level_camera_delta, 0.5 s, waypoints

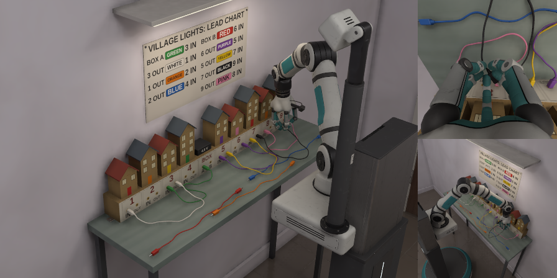R 332 1284 2328, 9 99 4, -98 9 16, 18, tips 0 -16 147, 15 -5 146, 11 13 147, -11 13 147, -15 -5 147. Base. Camera 2229, 1 50 86, 100 -1 0

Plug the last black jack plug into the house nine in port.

R540540562500560513485t500499501i500500500m484498494r516498494l500500500
